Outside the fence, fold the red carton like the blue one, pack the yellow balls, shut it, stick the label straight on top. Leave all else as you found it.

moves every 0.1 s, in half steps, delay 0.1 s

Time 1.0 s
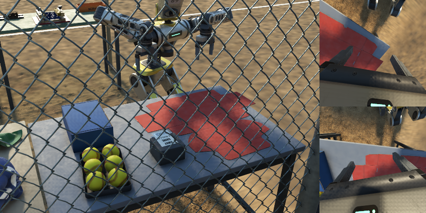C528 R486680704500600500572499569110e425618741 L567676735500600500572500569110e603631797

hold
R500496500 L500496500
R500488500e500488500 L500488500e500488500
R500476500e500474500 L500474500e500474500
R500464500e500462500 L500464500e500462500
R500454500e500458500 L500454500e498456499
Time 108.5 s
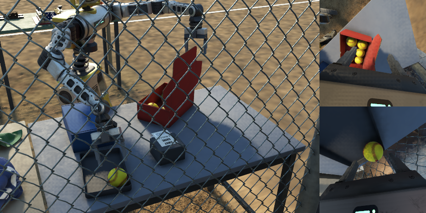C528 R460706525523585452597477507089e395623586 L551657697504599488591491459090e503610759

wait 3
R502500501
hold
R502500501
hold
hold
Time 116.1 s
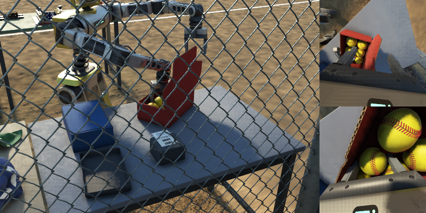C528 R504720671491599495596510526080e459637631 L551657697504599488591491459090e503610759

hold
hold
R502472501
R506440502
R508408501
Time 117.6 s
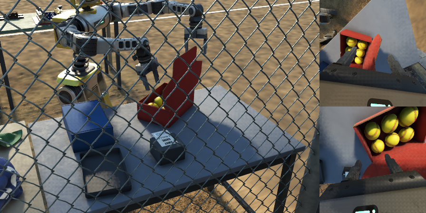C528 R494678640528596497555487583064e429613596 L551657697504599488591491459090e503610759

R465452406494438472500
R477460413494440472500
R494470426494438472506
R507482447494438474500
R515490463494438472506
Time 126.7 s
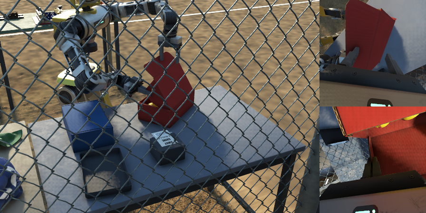C528 R494688640585516450551498586002e424656604 L515660672500600499587500451077e499605742

L488566508
L500566500500502500493
L511562494
L519554491500500500494
L516540493e496514488
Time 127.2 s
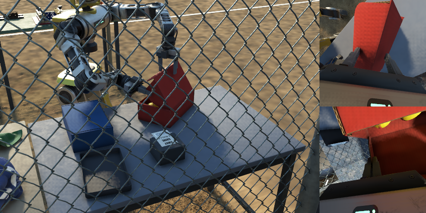C528 R495688640585517450551498586002e424655603 L514675673500600500587500451066e500613743

L510522496
L508510497
hold
hold
hold
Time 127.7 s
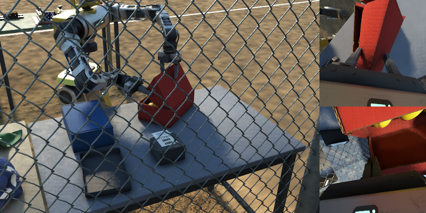C528 R495688640585518450551498586002e424655603 L516678672499600501587501451066e500615741

R500498500500500500512
hold
R500500500
hold
R486500507
R460494523
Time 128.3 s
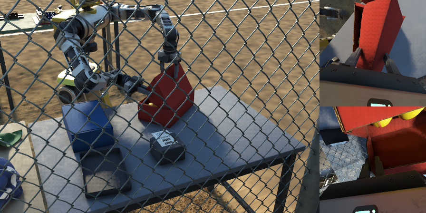C528 R495687640585518450551498586014e424655603 L516678672499600500587501451066e500615741

R443490533500502500505
R441490534e478536512
R455492520497500503500e466538510 L499508502496498494500
R471498501491500507500e465526501 L491516507493498486500
R489506478481500514503e464508492 L482526512486498477500
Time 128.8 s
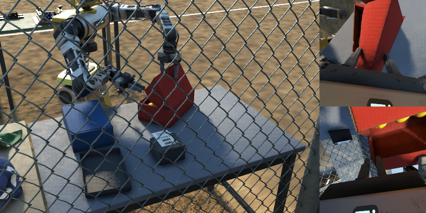C528 R482685647585518450551499586019e419662605 L515679672501600500587499451066e500615742

R502514453470500525500e464494483 L479536515482500469500
R511522431462502534500 L476544516480500464500
R517528416455502540500 L479550515480500459500
R523528408452500543504 L481550514479500461500
R525530402453498546500 L485550511480500466500
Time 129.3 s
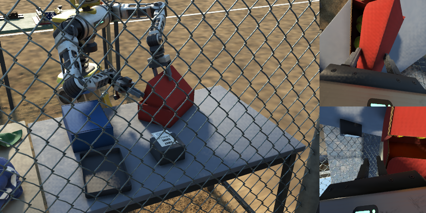C528 R483689633579523443548536580022e412659600 L509688675530594484582466455066e503614752

R531532398454498548503e497454475 L490542509484500472500
R536534396456496549500e506456481 L494532504489500480500
R539536401457496547500 L496520505498500495505
R536538413455498546500 L493512506510500513500
R534536428456498543504 L490506509516500528512
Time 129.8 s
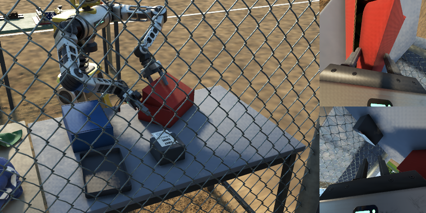C528 R492698607570528434520581556029e412648595 L506697677549583472573444460072e503620753

R533532442461498538500 L485504509520500536500
R524524458468500530500 L483504510522500537511
R516518472478500521500 L478508511522500537500
R509510482487500512500 L481510509519500534500
L484514508516500530500
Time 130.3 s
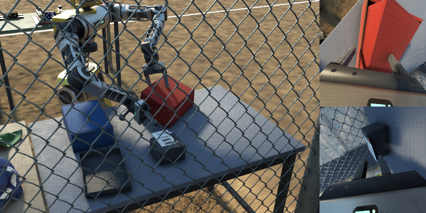C528 R499706592562525426492596526033e419649597 L503698679523596487585474454096e503619752

L490514504513500525500
L492518503512500518500e496512483
L495520502509500515500e496510488
L496520500506500511500
L497520501503500508500
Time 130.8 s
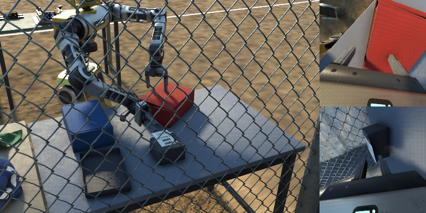C528 R500706591561525425490597524033e419649598 L500702680503600498588496452096e502622749

L497520501
L500500500
L500466500502500501500
L511444505502500501484
L529442514
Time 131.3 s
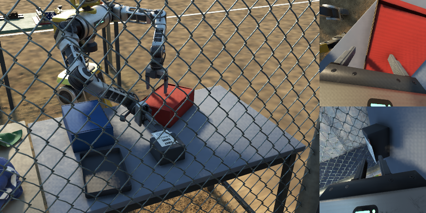C528 R500706591561525425490597524033e419649598 L500702680500600500588500452096e502623749

L551452528500500500460
L576464540500500500462
L588472545500500500462e506486539
L586478544e503488534
Re504494500 L570482535500500500487e501490524
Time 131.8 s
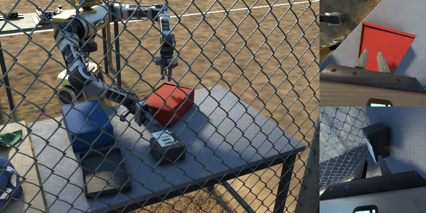C528 R500706591562525425490597524033e419649598 L515690688500600500588500452013e504618758

L550486525
L529490514
R500502500499500502500 L512498507
hold
R500500500
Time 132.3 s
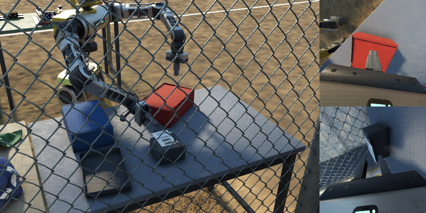C528 R500706591561525425490597524033e420648598 L526687695500600500588500452000e504616761

hold
R506502492500500500497
R519508475
R527512466
R529512466
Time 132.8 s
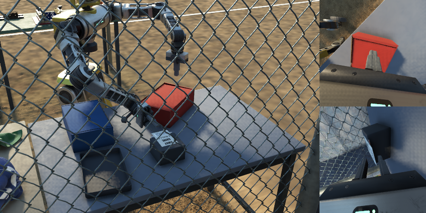C528 R502707588561525425489597523030e421649598 L526687695500600500588500452000e504616761

R521508476
R509504489
hold
R499500502500498500497
R500500500500498500470
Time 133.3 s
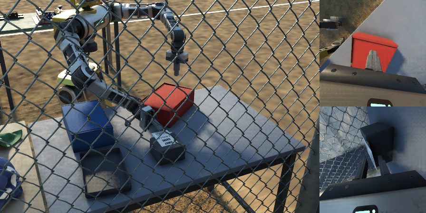C528 R506709584561525425490597523029e422649599 L526687695500600500588500452000e504616761

R500500500500500500500
hold
hold
hold
hold
R498484504494500498500
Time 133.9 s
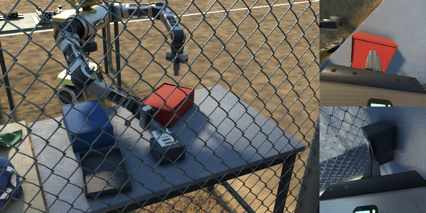C528 R506708584562523425491597522000e422649599 L526687695500600500588500452000e504616761

R497456507485500494500
R495422511472500489500e503484493
R496408516465500486500e507482494
R500424537474494489500
R504450564490486498500
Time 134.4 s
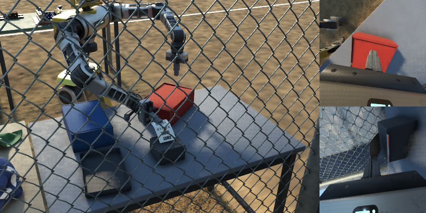C528 R505694586563505423498600505000e422646598 L526687695500600500588500452000e504617761

R503470598503478508500
R504480623512474513500e511488500
R505488636515470515500e521490507
R503494640514468512500e530500517
R502500642511470511500e537512526
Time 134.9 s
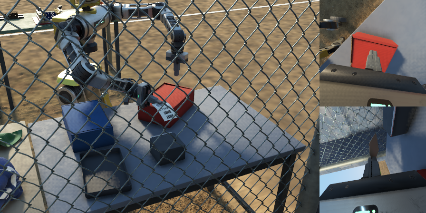C528 R506685613577512437490599507000e424644598 L526687695500600500588500452000e504617761

R502506642507472509500e545520534
R504508642508470508500e546524541
R505508640509468504500e543524542
R508506629510470502500e543520544
R507506613508474501500e538518544
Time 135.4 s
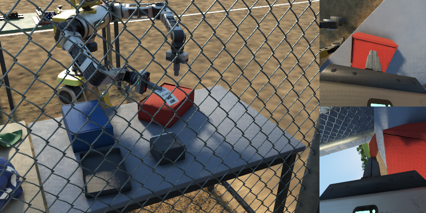C528 R506686650590522462480597511000e435648607 L526687695500600500588500452000e504616761

R506504585506482502500e529514536
R503504555504488502500e519508523
R502502527
R501500509502496501500
hold
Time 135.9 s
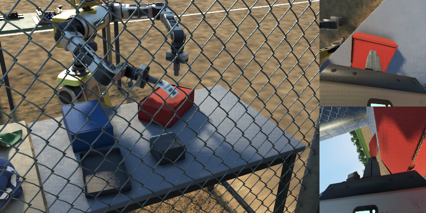C528 R507687670594525477477597512000e442652615 L526687695500600500588500452000e504617761

hold
R503510499500502500500
R503520499
R501526498
R498526499 L499500497
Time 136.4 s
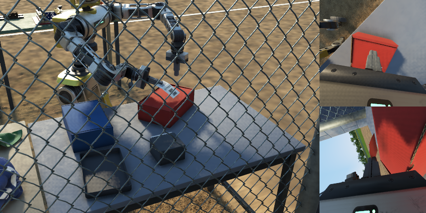C528 R507689670594525477477597513000e442653616 L526687695500600500588500452000e504617761

R497526501 L498502484499500497500
R494526504 L498506469
R491528505 L497510455497500497500
R491528505 L496512442496500494500
R494522504 L495514429497500492500
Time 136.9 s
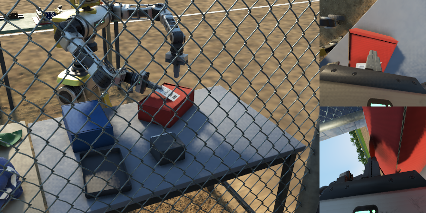C528 R506697671594525477477596513000e441656617 L526688689502600499588498452000e503618756

R495516502500500500513 L494516420495500491500e485510427
R497508501 L495516418495500491500
R495502502 L496514425495500491500
R478496511e503500503 L496516436496500494500
R458492524502500505500 L497518449496500494500
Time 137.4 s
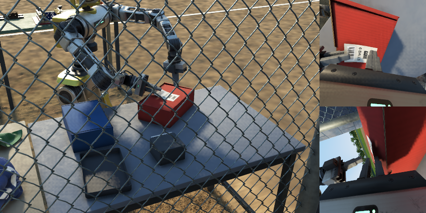C528 R505700671594525477477597513013e440659618 L525692669509600495587490452000e499621738

R438490535509500515500 L497522464
R430496538514500523495 L500528478497500497500
R447518530516500528500 L503532488499500497500
R468540519518500531494e492508499 L502534496
R491548505518502531500 L501528498
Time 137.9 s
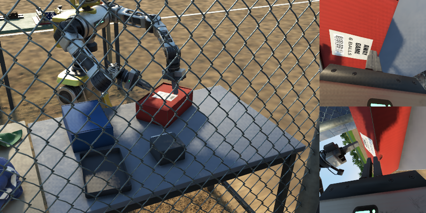C528 R491700679589541480463591521006e438662619 L525699660512599493587486453000e494627729

R509544495515500526500 L500524500
R516530492510500517500 L499516502
R513518488505500513500 L494512504501500503500
R511514489 L477510514506500511500
L455512525510500517500
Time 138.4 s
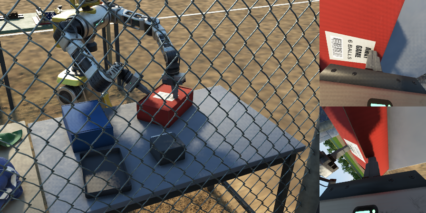C528 R491708680579559486446579530000e437661617 L524704660512599493587486453000e493630729

L435512536510500517500e518492531
L425512540508500516500e521488539
L427512541
L435510536
L452510528
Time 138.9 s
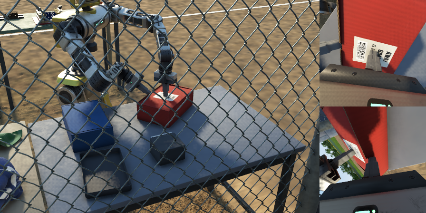C528 R491708679579560487446578531000e437660617 L510704668502600499588498452000e498628736

L469508518
L483508510
hold
hold
hold
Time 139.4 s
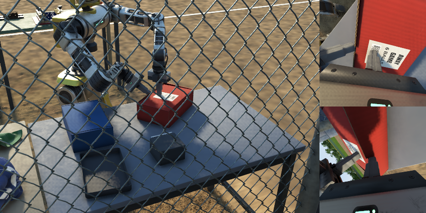C528 R491708679579560487446578531000e437660617 L503705672501600499588498452000e499627740

R496494494 L499480502
R484474496500502504510 L506452502503500503510
R476454495506500511500 L524428516502500501509e510454523
R475444492512500522519e495478485 L536422539500500500523e515450543
R482440482520500536500e496446457 L554424563e518454568
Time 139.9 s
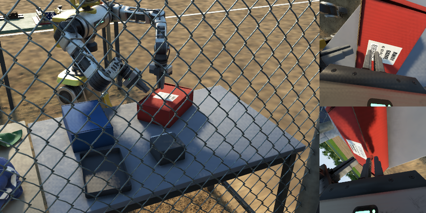C528 R488701678575565488441574533023e437658615 L506694674500600500588500452008e500622742

R485440474525500545511 L563430578499500502523e516462582
R489442474526500543500 L563436578e510462575
R489454480522500537505 L554446570502500501505e504472564
R491466485516500528500 L541458554
R493476491511500520500 L529472536
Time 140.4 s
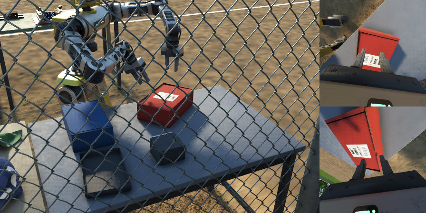C528 R484687673547588503420541544040e434644604 L521677693500600500588500452040e503612761

R495488496 L515488517
R498498499501500503500
L500500500
hold
R500500500
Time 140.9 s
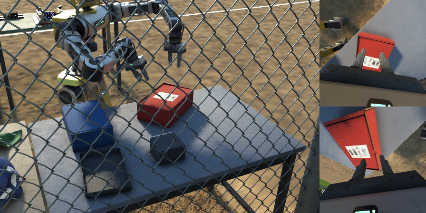C528 R483685672542591507418534546040e433641602 L523674696500600500588500452040e503610765

hold
hold
hold
hold
hold
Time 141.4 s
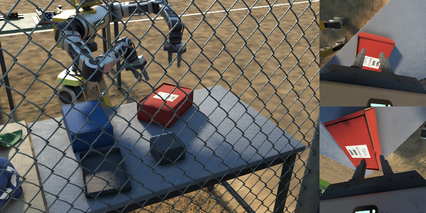C528 R483685672542591506418534546040e433641602 L523674696500600500588500452040e503610765

done
